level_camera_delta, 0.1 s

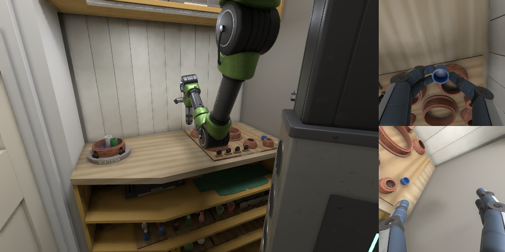R 503 191 842, -4 35 94, 27 -90 35, 126, tips 0 -75 146, 12 74 147, -12 74 147. L -4 297 995, 0 100 1, -6 -1 100, 25, tips 0 21 145, 12 -21 146, -12 -22 147. Base. Camera 1239, 0 32 95, 100 0 0

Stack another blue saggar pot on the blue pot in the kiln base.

R500500500i500500500m500500500 L439495468499484500485t500496499i500503499m500505498 B500500500
